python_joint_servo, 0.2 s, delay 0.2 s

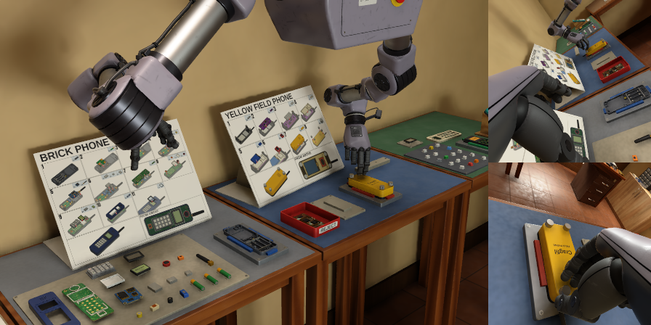R joints 13 22 55 39 -104 -156, 306 -435 59, 1 0 -100, -78 63 -1, 19, tips 15 30 125, 22 64 125, 5 64 125, -11 40 66, -27 38 59. L joints -18 53 125 90 -68 -58, 320 281 289, 0 -17 -99, -18 97 -17, 96, tips 15 12 123, 26 -105 124, 5 -106 125, -16 -106 122, -40 -102 103. Torso joints 731. Base. Camera -832 924 767, 73 -58 -36, -63 -78 -3
right.servo_j([0.229, 0.391, 0.956, 0.677, -1.808, -2.718])
right.gripper.move(0.019)
right.move_thumb(0.015, 0.030, 0.125)
right.move_index(0.022, 0.064, 0.125)
right.move_middle(0.005, 0.064, 0.125)
right.move_ring(-0.011, 0.040, 0.066)
right.move_little(-0.027, 0.038, 0.059)
left.servo_j([-0.310, 0.930, 2.181, 1.563, -1.190, -1.015])
left.gripper.move(0.096)
left.move_thumb(0.015, 0.012, 0.123)
left.move_index(0.026, -0.105, 0.124)
left.move_middle(0.005, -0.106, 0.125)
left.move_ring(-0.016, -0.106, 0.122)
left.move_little(-0.040, -0.102, 0.103)
torso.move(0.731)
base.move(0.000, 0.000, 0.000)

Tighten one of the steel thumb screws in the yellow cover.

right.servo_j([0.255, 0.337, 0.933, 0.497, -1.850, -2.897])
right.move_index(0.021, 0.063, 0.125)
right.move_middle(0.005, 0.063, 0.125)
right.move_ring(-0.011, 0.041, 0.066)
left.servo_j([-0.311, 0.932, 2.180, 1.565, -1.189, -1.016])
